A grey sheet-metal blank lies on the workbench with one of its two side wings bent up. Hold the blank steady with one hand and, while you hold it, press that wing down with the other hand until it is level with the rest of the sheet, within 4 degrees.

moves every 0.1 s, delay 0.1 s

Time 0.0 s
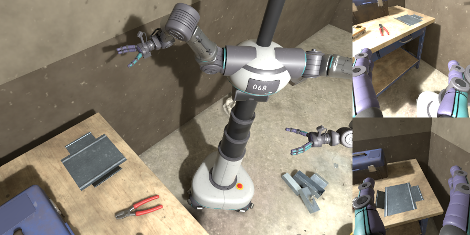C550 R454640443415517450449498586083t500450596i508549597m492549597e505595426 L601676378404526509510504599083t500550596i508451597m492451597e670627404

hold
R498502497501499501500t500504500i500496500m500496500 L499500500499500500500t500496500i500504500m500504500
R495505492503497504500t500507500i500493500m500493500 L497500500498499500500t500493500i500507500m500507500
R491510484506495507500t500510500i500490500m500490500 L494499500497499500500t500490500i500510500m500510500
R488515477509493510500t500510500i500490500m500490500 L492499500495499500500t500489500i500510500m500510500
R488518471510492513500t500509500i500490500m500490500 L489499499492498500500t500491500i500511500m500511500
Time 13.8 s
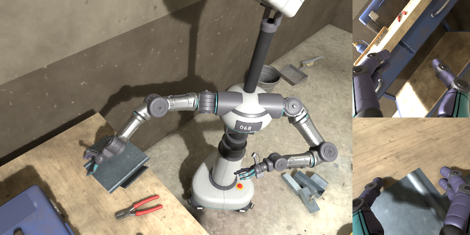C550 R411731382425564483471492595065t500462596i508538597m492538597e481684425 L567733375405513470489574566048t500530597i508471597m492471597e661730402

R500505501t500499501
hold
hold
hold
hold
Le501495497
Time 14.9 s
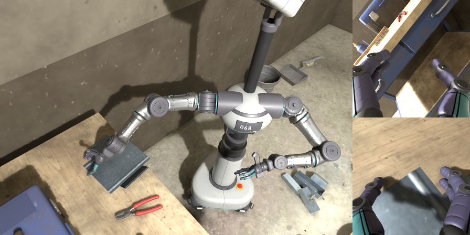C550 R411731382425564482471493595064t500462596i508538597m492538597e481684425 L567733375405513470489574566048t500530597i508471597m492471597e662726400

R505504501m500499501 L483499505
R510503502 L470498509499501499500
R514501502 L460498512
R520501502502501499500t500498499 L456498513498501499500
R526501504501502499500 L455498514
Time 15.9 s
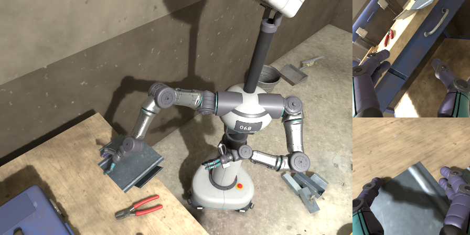C550 R429731384425564486476492597067t500460595i508538597m492538597e488670425 L531731386405514471492577563048t500530597i508471597m492471597e626730389

L455498514
L456498514498501500500
Rt500501500 L457498513e458496516
Rt500502500 L465498511499500499500e466497516
L476498508
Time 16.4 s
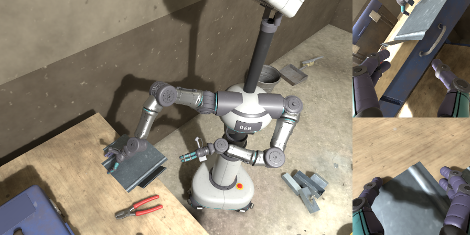C550 R432731385424564487477493597066t500460596i508538597m492538596e489668426 L506730393405514472494579561048t500530597i508471597m492471597e602728394

L487499504
Rm500499501
hold
Rt500502501
hold
L500500502
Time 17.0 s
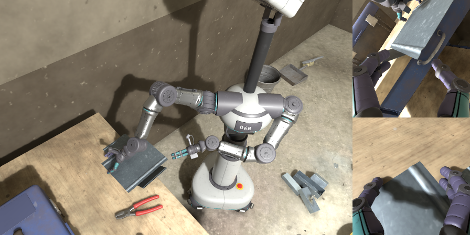C550 R432731385424564487477493597066t500461596i508538597m492538597e489668426 L500730395405514472494579561048t500530597i508471597m492471597e595727397

Rt500503500 L499500504
R502501501 L498499503
R504501501 L499499499499499500500
R507501502 L500499494
R510501503 L500500491
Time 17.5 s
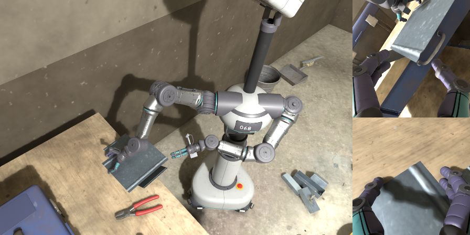C550 R433731385424564487477492597065t500462596i508538597m492538597e489668426 L499730395405514471494580560048t500530597i508471597m492471597e594727398

R512501503m500498500 L500500490
R512501503e506493499 L500500490
R512501503 L500499490
R512501503t500501500 L500499490
R512501503m500498500 L500500492
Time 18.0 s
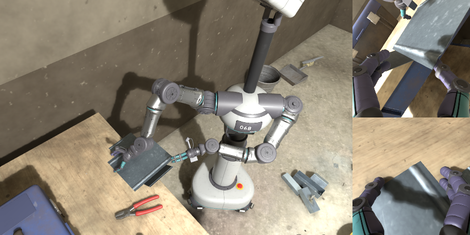C550 R439731386424564487477492597064t500462596i508538597m492538597e491665426 L499729390405514471494580560048t500530597i508471597m492471597e595725396

R512501503t500500501 L500500496
R510501503 L501500498
R508501502m500498500e505496496
Rm500498500
hold
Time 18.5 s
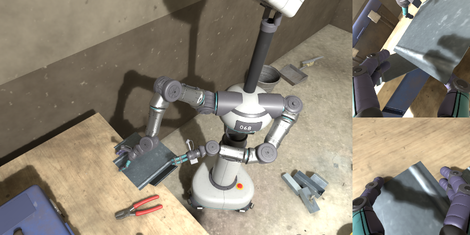C550 R444731387424564487477492597065t500462597i508538597m492538597e493662426 L499729388405514471494580560048t500530597i508471597m492471597e595725396

Rt500500499
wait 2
R500498501
R500494500e507495497
R503491500501499500500e511492496
R508491501500498500500m500501500e512490498
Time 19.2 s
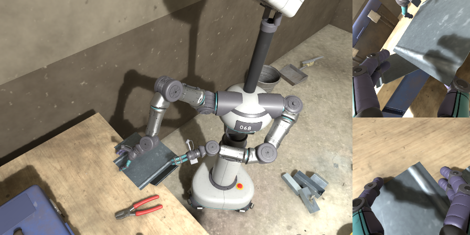C550 R444730387424564487477492597064t500462596i508538597m492537597e495661425 L499730388405514471494580560048t500530597i508471597m492471597e595725396

R515495501500496500500e513490498 Lt500500499
R520501501500495500500e513492496
R517505501
R509507501500499500500
R503507501
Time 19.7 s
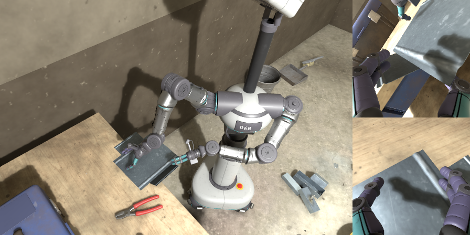C550 R451729388425564483471492595064t500462596i508538597m492537597e501657424 L499730388405514471493580560049t500530596i508471597m492471597e595725396

R501506500
R501505500
R500506501t500499500
Rt500499501
hold
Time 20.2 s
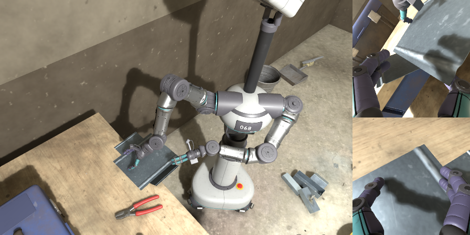C550 R452731388425563482471493595064t500462596i508538597m492538596e500658424 L500729388405514471493580560048t500530596i508471597m492471597e595725396

Rt500499501
R500506500
hold
Rt500498500m500500501
Le499493497
L499500499501500500500e499490496
L499501497e500493497
Rt500497500 L500501495502499501500
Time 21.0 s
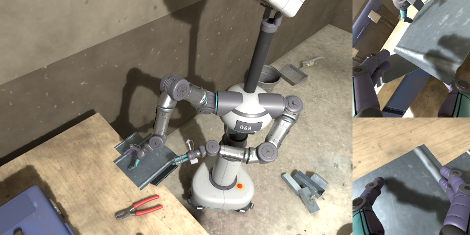C550 R452730388425563482471493595064t500462596i508538597m492538597e500658424 L500729388405514471493580560048t500530596i508471597m492471597e595723395

L501501494505497503500
L501502495509496504500
L500502497511495504500
Rt500497499 L500502498512495504500
Rt500497499 L501503497513495504500
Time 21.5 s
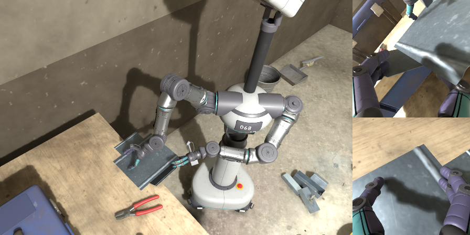C550 R452730388425563482471493596064t500462596i508538597m492537597e500658424 L500730386406512468486572568050t500531596i508471597m492469597e595725396

Rm500501500 L502504496515495504500t500497501i500501500m500502500
L502505495516495504500t500489500i500506499m500509500
L502506495517495505500t500478498i500514498m500521500
L503507494519495507500t500467492i500522495m500533497
L503508494522496509500t500463488i500522494m500538495
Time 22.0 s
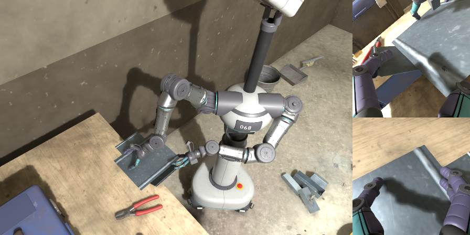C550 R452730388425563482471492595065t500461596i508538597m492539596e500658423 L500730386407513465478559578055t500534595i508476596m492459595e595728398

Rm500499501 L502508494523496510500t500467490i500513496m500536496e503514508
L502508494524496510500t500474495i500500501m500533499e503513508
L502508494525497510500t500482498i500490504m500528501e503513507
Rt500497501m500498502 L502509494526498510500t500487500i500486505m500524502e503512507
L501509495527498509500t500490500i500487503m500521502e502511507
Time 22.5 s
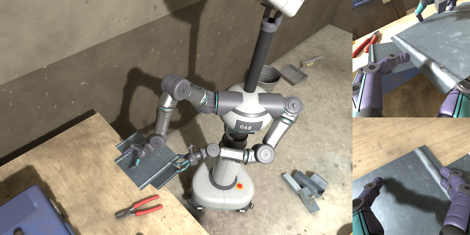C550 R453730388424563483471492595065t500462596i508538597m492539596e500658423 L501732386406508466472540587046t500531595i508491594m492457594e596733400

Rm500497502 L500509496527498508500t500492500i500490501m500519502e501508506
L499508496525499506500i500493500m500516502e501504503
Rt500496500 L499507496523500504500t500492500i500494500e501502501
Rm500497501 Lt500489500i500499500m500518503e501501500
Rt500496499m500496501 L499506497518499502500t500484499i500504500m500523502
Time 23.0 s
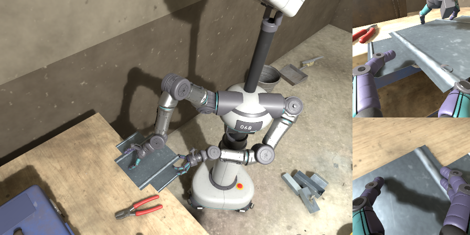C550 R453730388424563482471492595065t500462597i508538597m492539597e500658423 L501733385406505467469522593055t500532595i508476596m492456594e596735402

Lt500477496i500511498m500528501
Lt500471493i500515497m500534499
Lt500472493i500511497m500533499
L499505496515499501500t500481497i500500501m500528501
Rm500496502 L499504496511499500500t500497501i500483503m500516503
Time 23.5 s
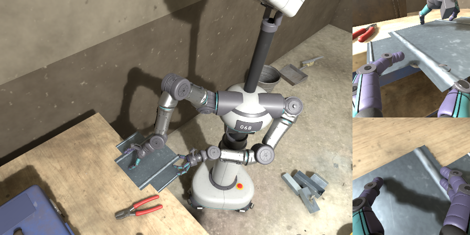C550 R453730388424563483471492595066t500461596i508538597m492539596e500658423 L501733386406504467469521593045t500529596i508489594m492455594e596735402

L499502496507498498500t500509501i500474503m500508503
L499501497502498496500t500510500i500478501m500507503
R498506499t500498500m500496501 L499500498497499495500t500508499m500507502
L499499500493500495500t500505499m500507502
Rt500503501i500497501m500497501 L500498501490501496500
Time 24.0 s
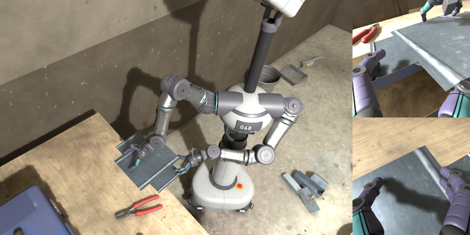C550 R453730388425564482471493595066t500461596i508538597m492539597e500658424 L501733385407508465468529590065t500539596i508464597m492459596e596733400

Rt500510501i500492501m500493501 L502500501489502497500t500499500m500501500
Rt500516500i500488500m500489500 L502501501491502498500t500498501m500499500
Rt500515500 L501500501493501499500
R498506500t500511500i500497500m500490500
Rt500504500i500503500m500493500 L499500500499500500500
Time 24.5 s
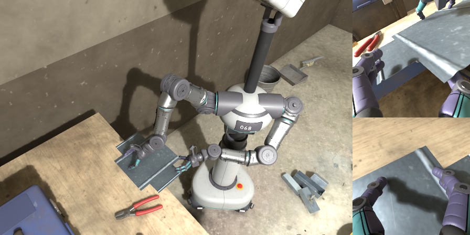C550 R452730388425564482471493595054t500467596i508528597m492538597e500658424 L502733385406506466472547584065t500539596i508463597m492463597e598731398

Rt500500501i500506500m500495500
Rt500498501i500506500m500496501
Rt500497501i500505500m500498501
Rt500496500i500504500
L499501499
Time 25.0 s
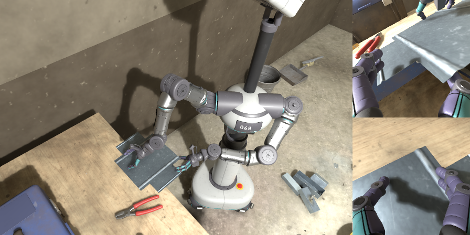C550 R452730388425563482471493595056t500468596i508535597m492537597e500658424 L502733385406506466472547584065t500539596i508463597m492463597e598731398

Rt500495500i500502500m500499500
hold
Rm500500501
hold
Rt500495500i500501499
R498506500 L501500500
L505500502501500499500
Ri500501500 L511500505503499499500
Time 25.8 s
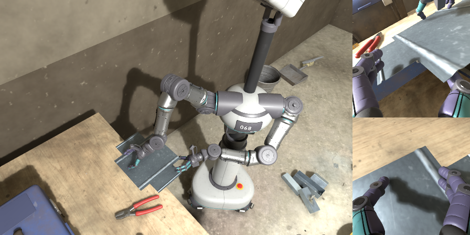C550 R452730388425563482471492595057t500468596i508536597m492537597e500658424 L502733385406506466472547584065t500539596i508463597m492463597e598731398

L516499507505498498500
R499506500 L517499508505498498500
R499505500 L515498508504499498500
R499503500t500495500 L509496505503499499500
R500500500 L502494500
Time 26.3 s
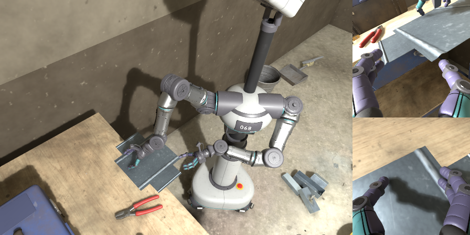C550 R452730388425563482471492595058t500468596i508537597m492537597e500658424 L510732389407511464471542586065t500539596i508463597m492463597e604731394

R500499500m500501500 L496494496
R500498500 L492496493
Rt500497499i500501500m500501499 L490498491
R500499500 L489500490
Rt500498500 L488500490
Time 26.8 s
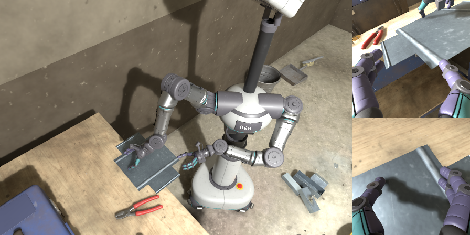C550 R453730388425564483471492595063t500463596i508537597m492537597e501657424 L508730387408512464471541587065t500539596i508463597m492463597e603729394

L488500489
L488500489
L489500490
Rt500501500 L490500491t500499500
L492500493
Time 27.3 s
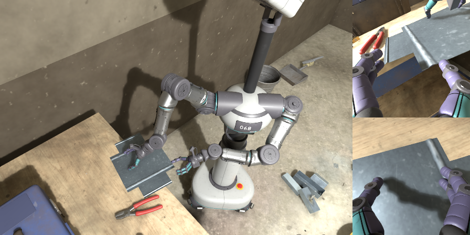C550 R452730388425564483471492595066t500461596i508538597m492538597e501657424 L502730381408512464471541586065t500539596i508463597m492463597e597726395

L495500496
hold
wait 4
L500499501
Lt500501500
hold
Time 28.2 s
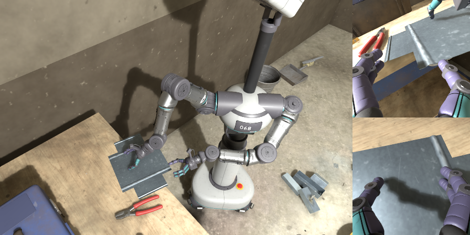C550 R452730388425564483471492595065t500462596i508538597m492538597e501657424 L500730379408512463471541586064t500538596i508463597m492463597e595725396

hold
R500495500 L511500499499501499500
R501490500e512493497 L524501498496501498500
R504485500e520489494 L537501497494502498500e537506484
R508483499500501501500e522489494 L547502497492502497500
R519488497500505502500 L552502496491502497500
